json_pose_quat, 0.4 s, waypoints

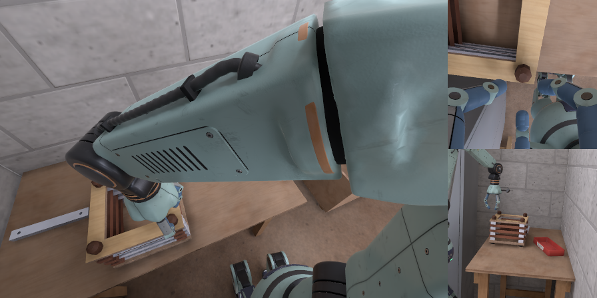R 210 298 248, 1 1 -100, -26 -97 -1, 44, tips 0 -30 146, 26 15 146, -26 15 146. Base. Head -13 53. Camera 47 194 681, 59 -13 -80, -22 -98 0
{"arm": {"position": [0.210, 0.298, 0.248], "rotation": [0.005, -0.991, 0.130, -0.003], "gripper": 0.044, "thumb": [0.000, -0.030, 0.146], "index": [0.026, 0.015, 0.146], "middle": [-0.026, 0.015, 0.146]}, "base": [0.000, 0.000, 0.000], "head": [-0.218, 0.921]}

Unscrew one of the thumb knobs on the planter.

{"arm": {"position": [0.217, 0.299, 0.187], "rotation": [0.004, -0.990, 0.139, -0.003]}}
